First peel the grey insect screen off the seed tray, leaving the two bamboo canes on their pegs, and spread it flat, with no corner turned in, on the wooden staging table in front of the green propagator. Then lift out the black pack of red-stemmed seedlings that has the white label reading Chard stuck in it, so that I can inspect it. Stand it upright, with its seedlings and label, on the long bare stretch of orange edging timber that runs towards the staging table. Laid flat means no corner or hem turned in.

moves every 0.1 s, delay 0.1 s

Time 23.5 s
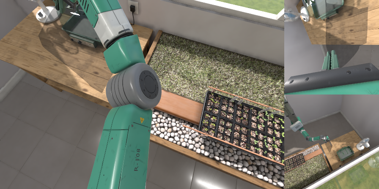C568 R428568357447582520577557471002e496562279

B500569501
B500572501
B501573501
B501574501
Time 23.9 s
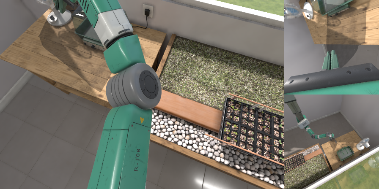C568 R428568357447582520577557471002e496562279

B500575501
B500575501
B501574501
B501573501
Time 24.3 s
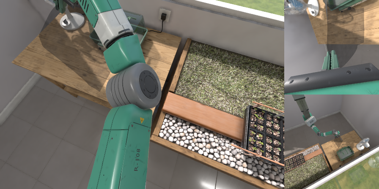C568 R428568357447582520577557471002e496562279

B500571501
B500568501
B501564501
B501561501
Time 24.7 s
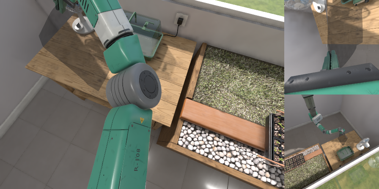C568 R428568357447582520577557471002e496562279

B501556500
B501552500
B500547501
B500541501
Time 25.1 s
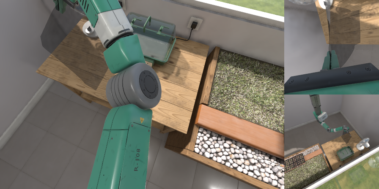C568 R428568357447582520577557471002e496562279

B501535500
B501530500
B500523500
B500516500
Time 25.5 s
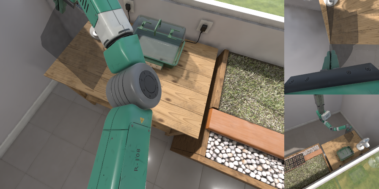C568 R428567357447582520577557471002e496562279

B500509500
hold
hold
hold
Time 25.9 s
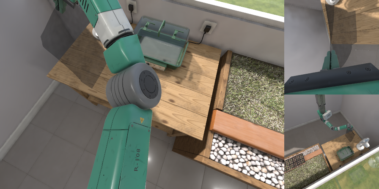C568 R428567357447582520577557471002e496562279

hold
hold
hold
hold
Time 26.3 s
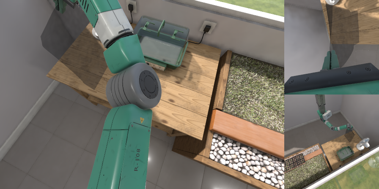C568 R428568357447582520577557471002e496562279

hold
hold
hold
hold
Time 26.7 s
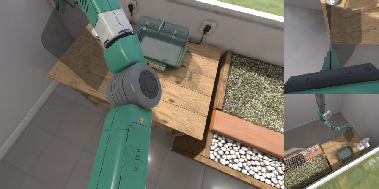C568 R428568357447582520577557471002e496562279

hold
hold
hold
hold
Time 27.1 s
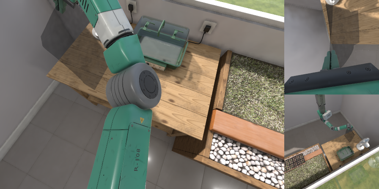C568 R428568357447582520577557471002e496562279

hold
hold
hold
hold
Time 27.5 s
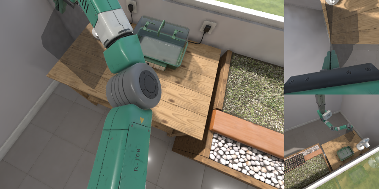C568 R428568357447582520577557471002e496562279

hold
hold
hold
hold
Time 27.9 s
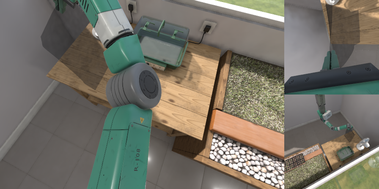C568 R428568357447582520577557471002e496562279

hold
R505508500
R511517499
R519526497500501500500
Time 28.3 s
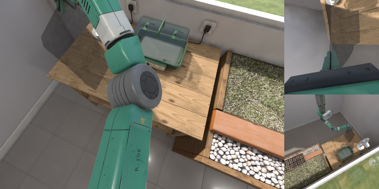C568 R429569357447582520577557471002e496563279

R526528494
R535524489500501501500
R543519484
R548516480500500501500e538526480
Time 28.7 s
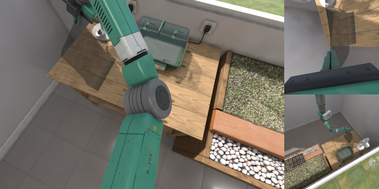C568 R440579354446582521576558470002e504573276

R549515479
R550517479500500501500
R549519480500500501500
R549523480500499501500
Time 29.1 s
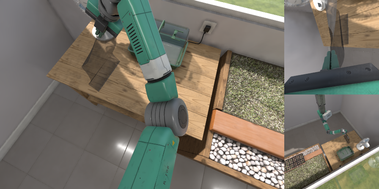C568 R459585346445581522575559470002e519583268

R548526480500499501500
R547528480500500502500
R546529480e521525468
R545530481501500501500e519523469
